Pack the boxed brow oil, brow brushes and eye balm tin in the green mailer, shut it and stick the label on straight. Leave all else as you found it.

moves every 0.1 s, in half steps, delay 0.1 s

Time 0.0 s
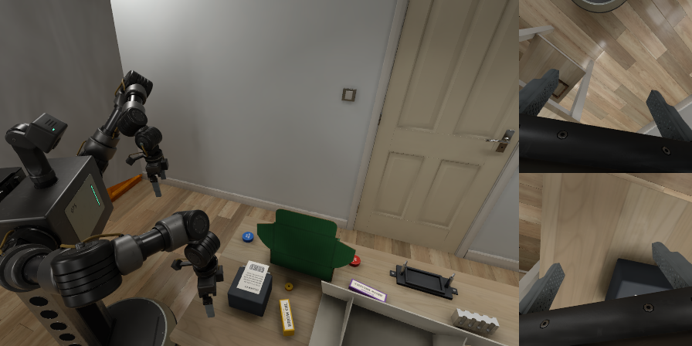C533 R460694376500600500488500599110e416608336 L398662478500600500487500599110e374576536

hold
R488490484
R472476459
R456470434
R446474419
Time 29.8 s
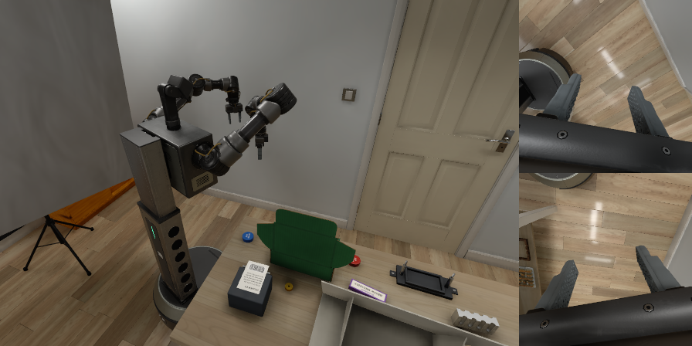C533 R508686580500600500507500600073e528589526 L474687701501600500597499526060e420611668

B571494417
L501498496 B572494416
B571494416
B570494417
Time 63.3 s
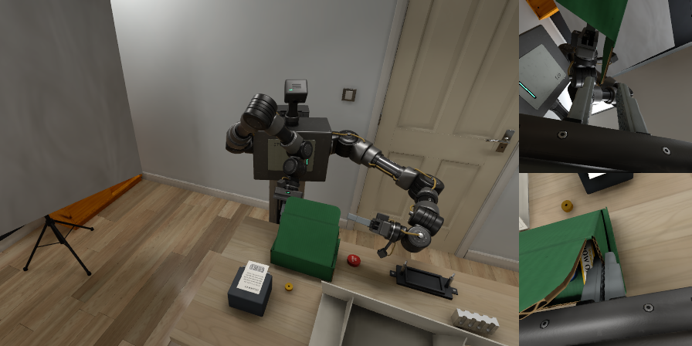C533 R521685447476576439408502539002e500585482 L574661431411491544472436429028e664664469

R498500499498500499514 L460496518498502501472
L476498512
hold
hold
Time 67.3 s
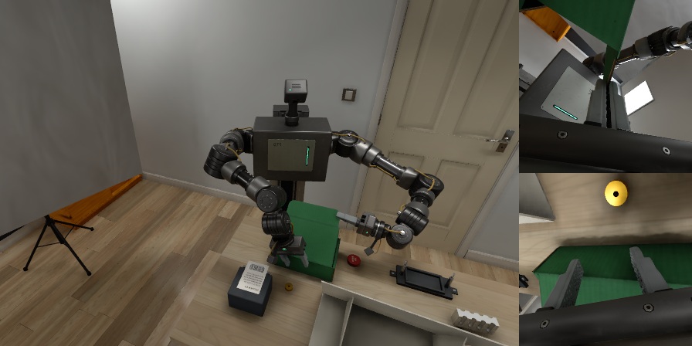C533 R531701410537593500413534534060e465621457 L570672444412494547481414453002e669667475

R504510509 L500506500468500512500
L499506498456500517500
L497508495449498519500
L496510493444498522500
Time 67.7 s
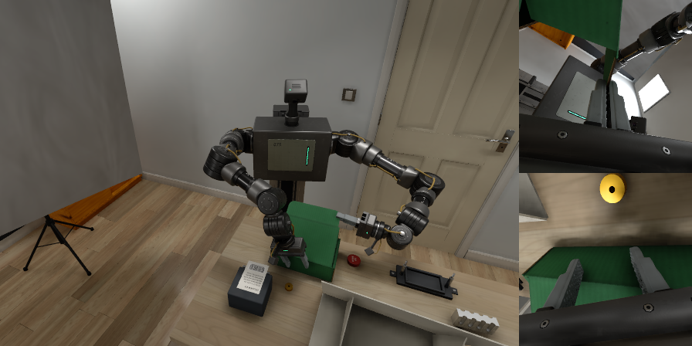C533 R532704411536593500412534534060e464622457 L571674444413496549488405471002e668664474

L496514491440498523500
L495518488437498524500
L494520486435498526500
L494522484437498526500
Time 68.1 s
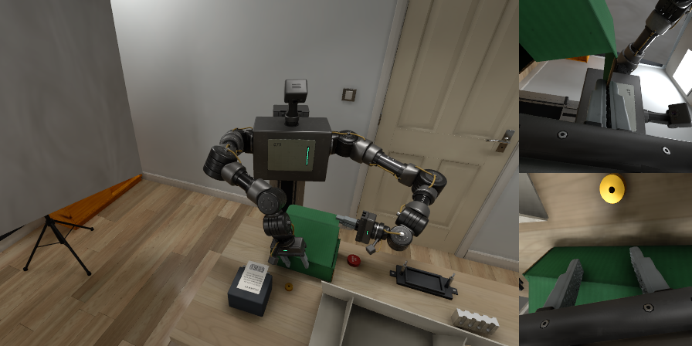C533 R532704411536593500413534534060e464622457 L570677442413502550507402516002e667658471

L493522481437498526500
L491522481437496524500
L491520481442496521500
L492516483456498517500
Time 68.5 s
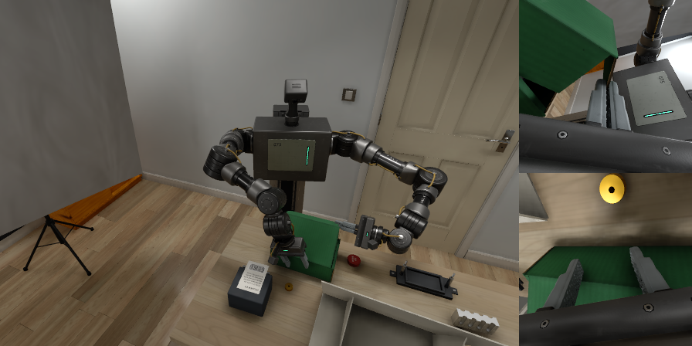C533 R532704411536593500413534534060e464622457 L569681439412508547523421556002e666655469

L497500495499498502500e499492496
L503482505544498483511e505504505
L502464507573498470500
L501456504582498467526
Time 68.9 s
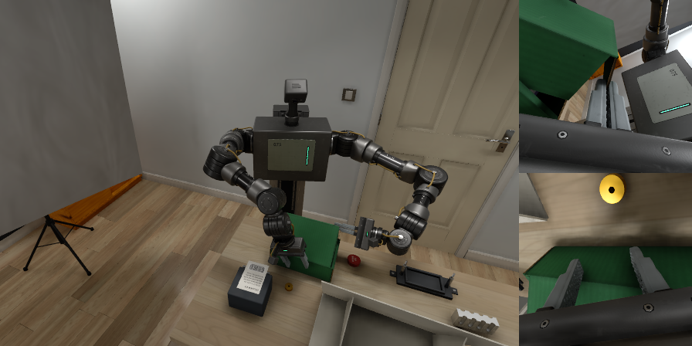C533 R532704411536593500413534534060e464622457 L568680439412507547523420555002e665654469

L500456500577498469500
L505464497565498474500
R499498502 L529476485540500484500
L553484473511504491500
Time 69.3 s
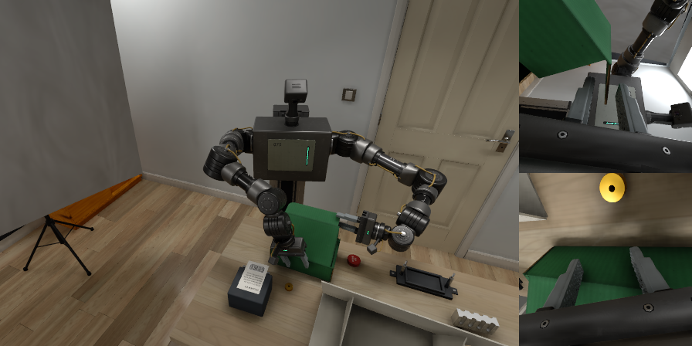C533 R532704412536593500412534534060e464622457 L569672439413501549502400506028e666658470

L546480475475512493500
L525474486448520492500
L510468494436524491500
L507468496434526492500
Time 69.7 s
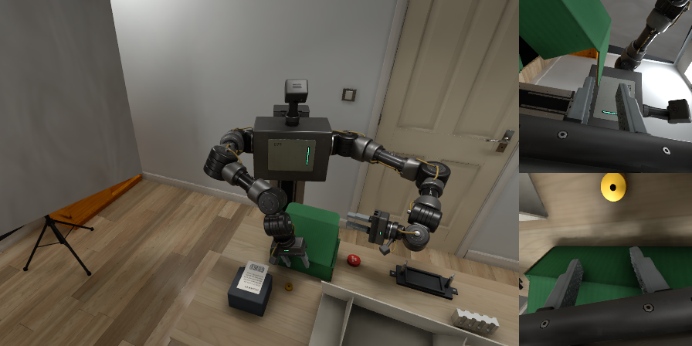C533 R532704412536593500412534534060e464622457 L578667434418516555496403523028e662637466

L503470497434526492500
L497472495434524490500
L487474496434524490500
L473476499436524491540
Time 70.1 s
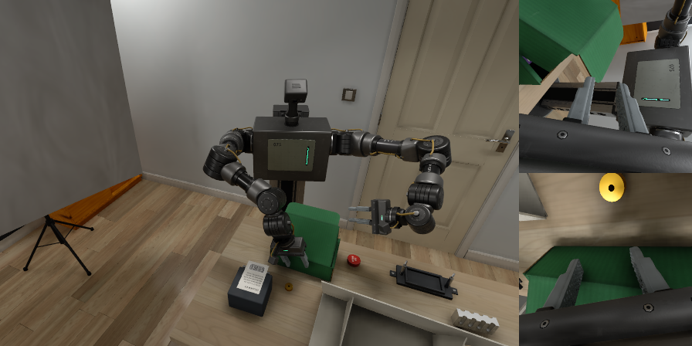C533 R532704412536593500412534534060e464622457 L578661433430547554499424565028e653611467

L458478503436524491540e455412521
L445480505436524491540e461430520
L434482507434524490540e464444517
L425484508434524492537
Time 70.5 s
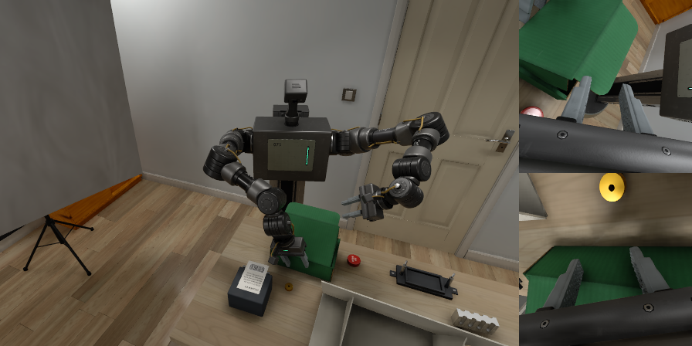C533 R532704412536593500412534534060e464622457 L568657434441572537510461591050e645595472

L418488511436524493500
L411494515436524491500
L403508521436524491500
L404520523440524494500
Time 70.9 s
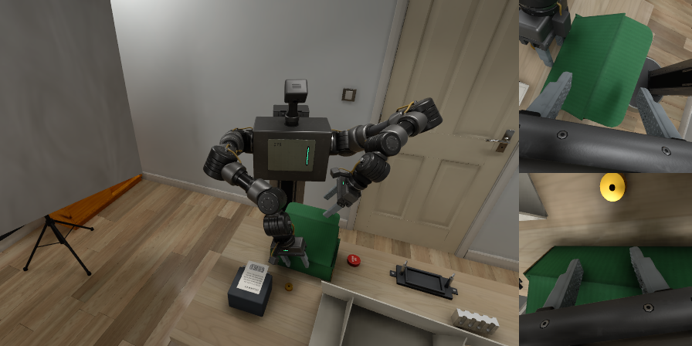C533 R532704412536593500412534534060e464622457 L551655436450586509526505597080e634584475

L437518518461514498500
L478508506485504500500
hold
hold
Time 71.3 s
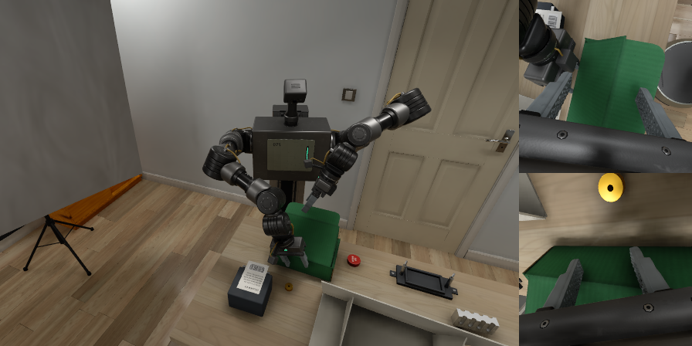C533 R532704412537593500412534534060e464622457 L540658439452588493534526590080e629581476

hold
hold
hold
R496500501 L498500501
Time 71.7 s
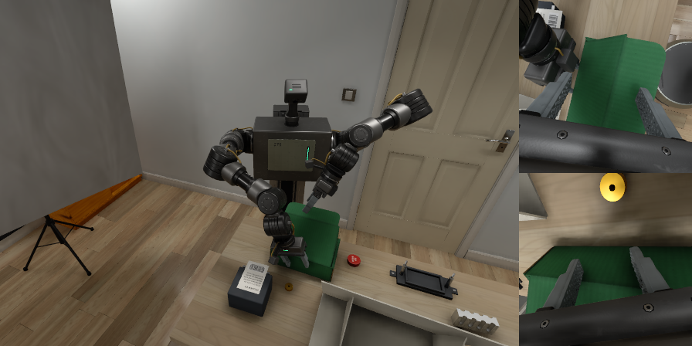C533 R532704412536593500412534534060e464622457 L540658439452587493534526590080e629581476

hold
hold
hold
R498498506500504500500 L502518509499504498500
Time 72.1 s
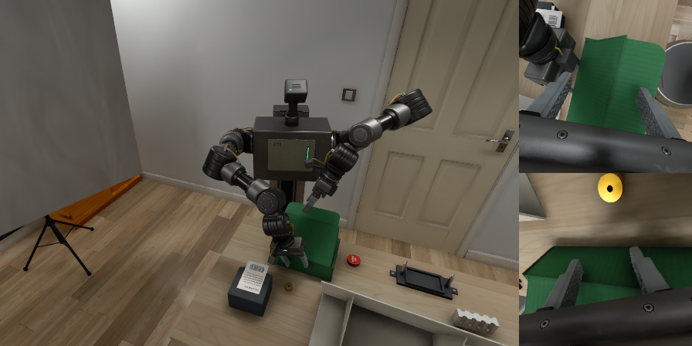C533 R532704412536593500412534534060e464622457 L540658439452587493534526590080e629581476

R498498508500506500500 L505536514499508498500e498506493
R498498506500506500500 L503546511e497512487
L500544506e498516483
L501544504e497518481
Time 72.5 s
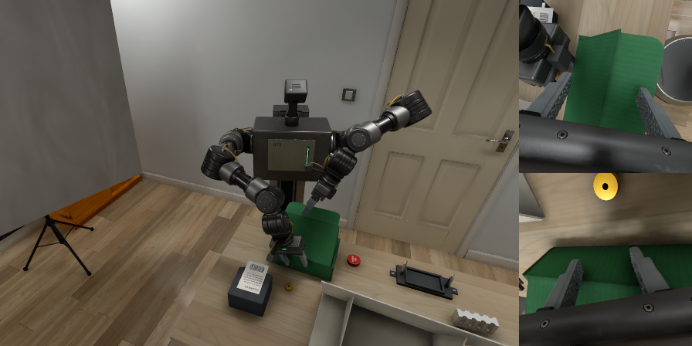C533 R531703413536593499414534537060e462622458 L541665441453588494537526589080e628583473

L502542501e497518481
L496544491502500499500
L491544479e487536465
L489536472504500499500e489542464
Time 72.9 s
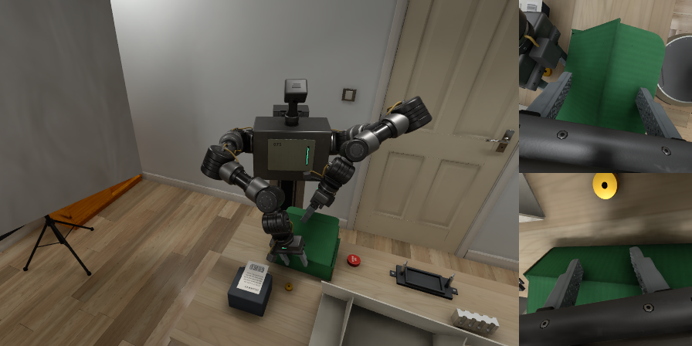C533 R531703413536593499414534537060e462622457 L540674441453588496538524589081e626588468

L490528470504500499500e488534470
L490526476502500499500
R499500502 L492526483502500499500
L496532493502500499500
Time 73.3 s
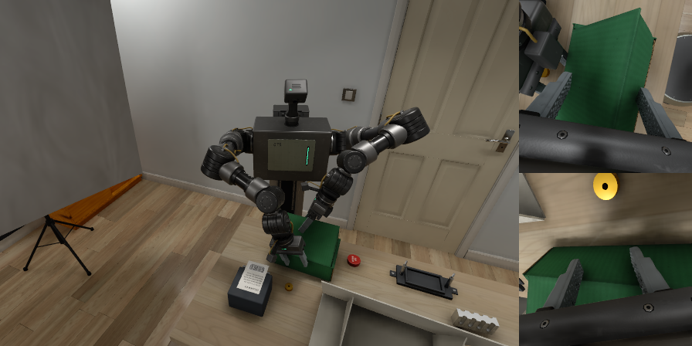C533 R531703413536593499414534537060e462622458 L539679436454589499538521590081e624593464

L501536498
L501540502500500500500
L503538505
L503536505
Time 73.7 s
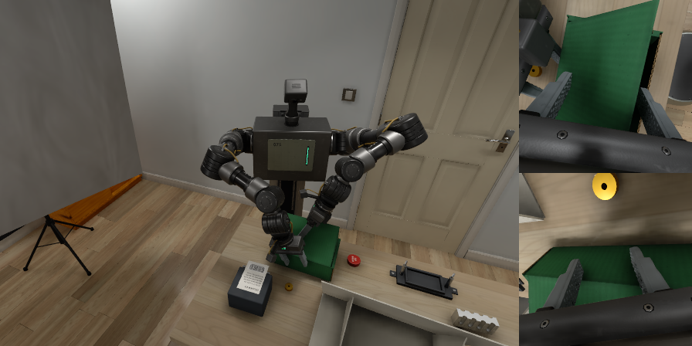C533 R531703413536593499414534537060e462622458 L539686436455589501539519590081e623597460

L501532504
L501524502
L503514505
L507508512505500497500
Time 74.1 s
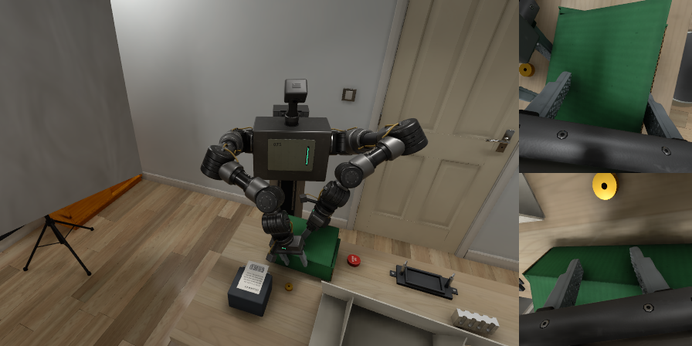C533 R531703413536593499414534537060e462622458 L539692437454589499539521590082e623600458

L510508524507500496528
L514508533512500495500
R498494499 L515510535516500494500
R483464495 L511510526517500492500
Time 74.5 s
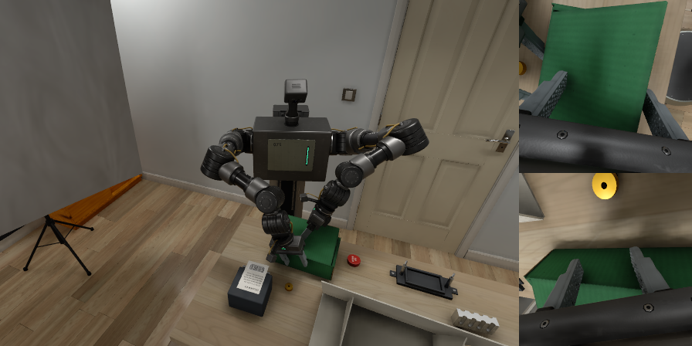C533 R531704413536593499414534537060e462622458 L540693440455589502539518591098e624600459

R466432488498506499507 L506514516517500492500
R458422486490522497500 L504514509517500492500
R460432489485538496500 L502516509517500492500
R461444489481548495500 L500518506514500494500e482506491
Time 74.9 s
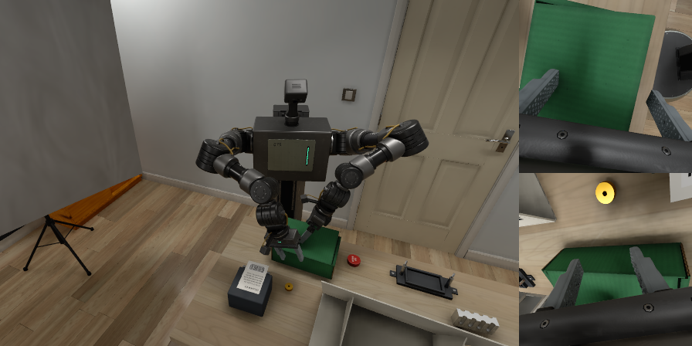C533 R526693411537593494416536541060e456615460 L542694444459590510539507592110e623601458

R463454492479552494500 L501518504
R462460494478554496500 L501514502
R460466495480552497500e466472524 L502502501505500497500
R455474498479554494500 L505478497505492495500
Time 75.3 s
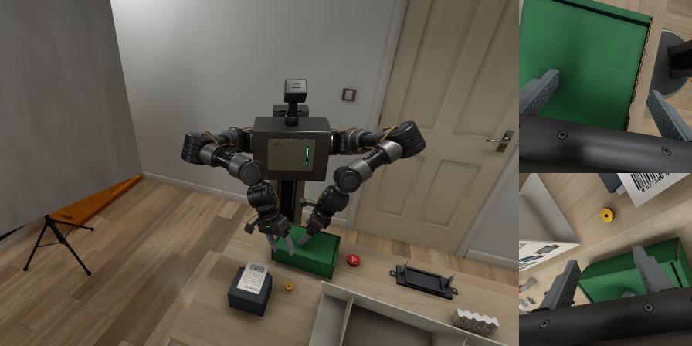C533 R518682410533589468437546562067e444610465 L542696444461591514539502592110e621602457

R450484501479554494500 L510454493506482493500
R447494504479554494500 L515454483505468491500
R450508507480552497500 L523476477506458487460
R456524509480554497500 L529490471506450485460
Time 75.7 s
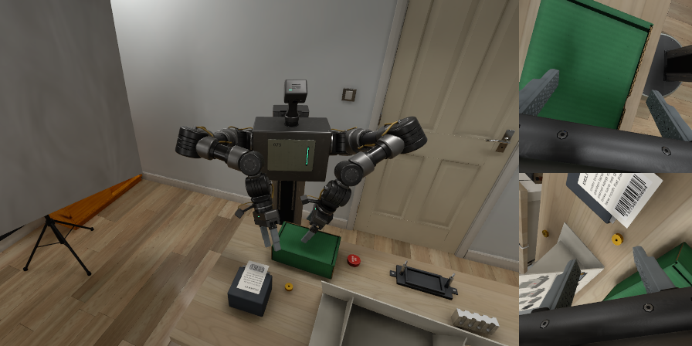C533 R506679410517580442469560574067e440606469 L544690442463592512523497597110e623597460

R465534505481554495500e556494484 L529494469506450485460
R476542504479552494500e590484481 L529494471506448485460e493484509
R482546505478552496500e625476483 L528494473506450485460e490484507
R486546506478554496500e653482486 L530494473506450485460e488486505
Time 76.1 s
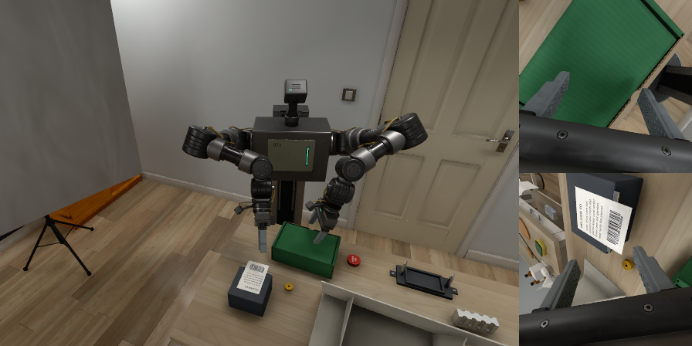C533 R500685411498571430496570571067e449605466 L549688436470595505491492599079e622596461

R490542506481552495500e654496493 L530496475506450485460
R495526503488534497500e602502499 L530496473506450485460
L528494473506448485464
L526492474506448485500
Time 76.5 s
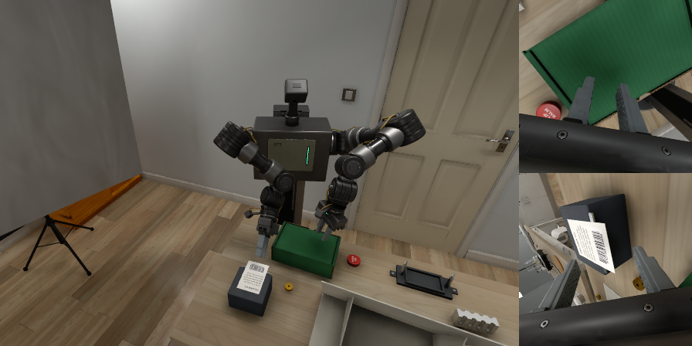C533 R498693412475562425520579558067e477603464 L557687430480598499451491587014e619593462

R496500501500500500500 L525492476504450485500
L530494475505450483500
L532494474506450485500e482512489
L530494475506450485500e483516487
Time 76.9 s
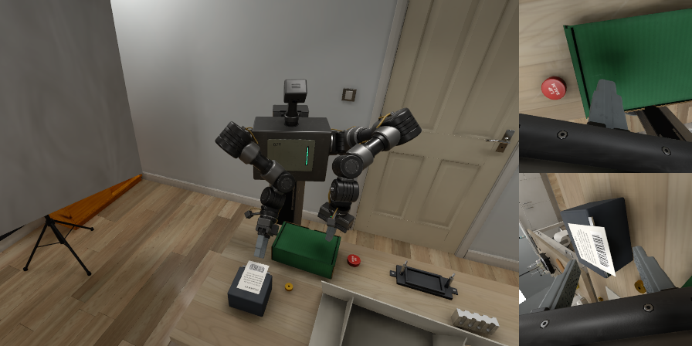C533 R497693412475562425520579558067e477603464 L561686425490600498425494566000e616592462

L527494478506452485500e478510490
L516496488503470490500e481500495
L505498495
hold
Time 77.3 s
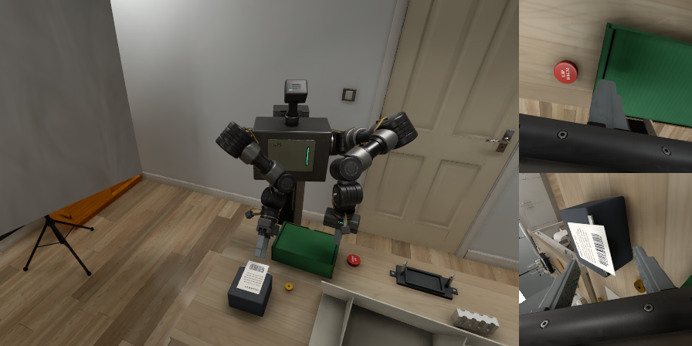C533 R497693412475562426520579558067e477603464 L567685421500600500408500539000e613594460

L502500501500500500500
hold
hold
R500500500
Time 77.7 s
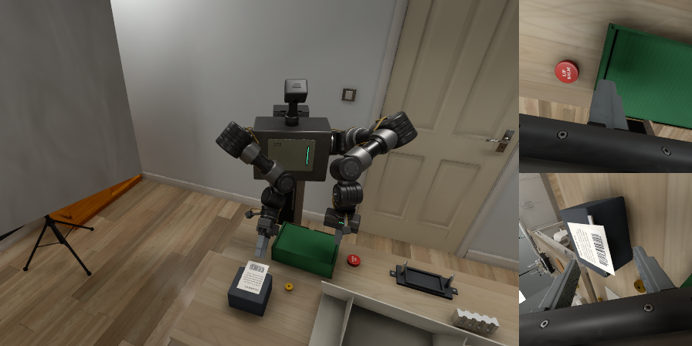C533 R497693412475562425520579558067e477603464 L567685421500600500408500539000e613594460

L500500500
R502500501
hold
hold
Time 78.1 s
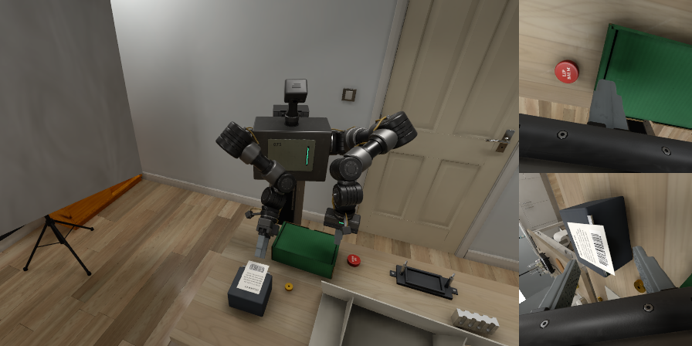C533 R498693412475562425520579558067e477603464 L567685420500600500408500539000e613594460

hold
R494500484
R490500470
R487502463
R489502466
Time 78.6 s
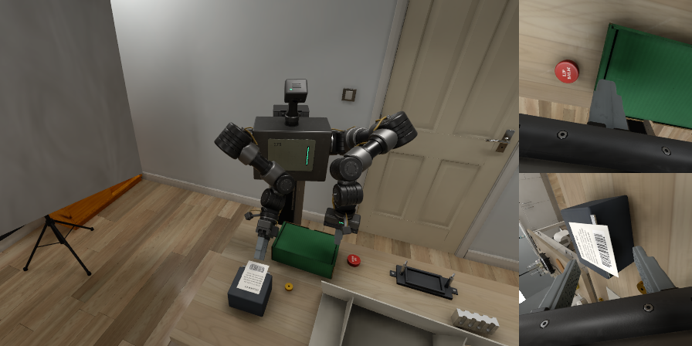C533 R496693408475562426520579558067e474605463 L567685421500600500408500539000e613594460

R492500477
hold
hold
R501500502498500499460
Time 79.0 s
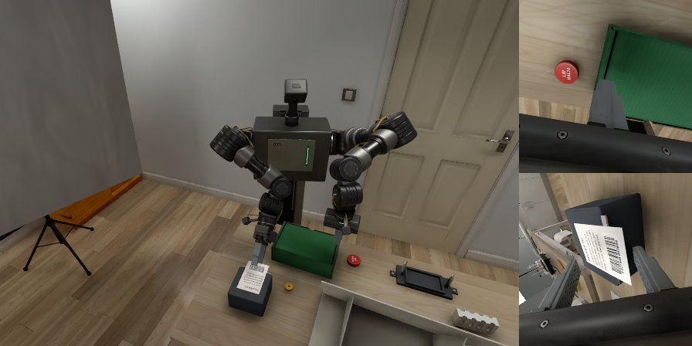C533 R495693404475562426520579559067e472606463 L567685420500600500408500539000e613594460

R500500500498502499460
R500500500500500500460 L500500500
R500500500500500500460
R500498500500500500460
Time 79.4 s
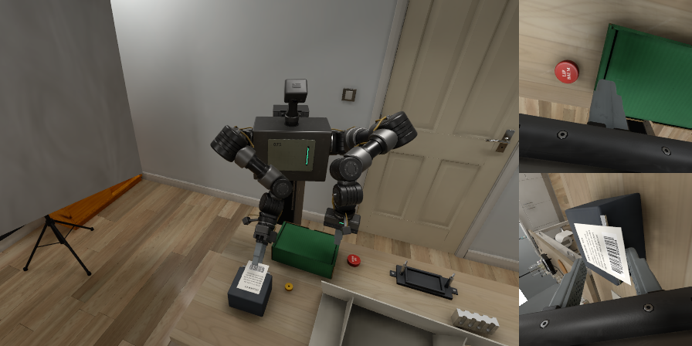C533 R495694405475562425520579558036e473606463 L567685420500600500408500539000e613594460

R497500495500500500471
hold
hold
hold
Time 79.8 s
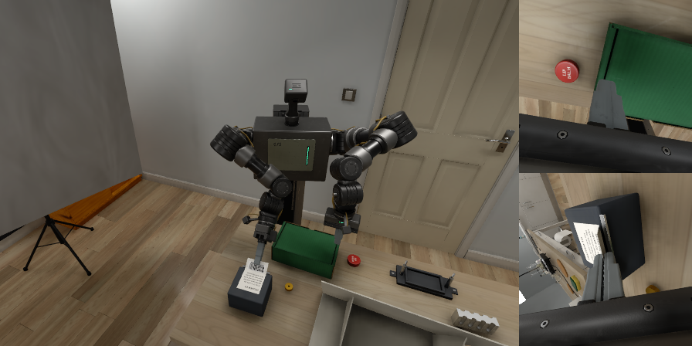C533 R495693405475562425520579558000e472606463 L567685421500600500408500539000e613594460

hold
R500500500
L500500500
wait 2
R500480500
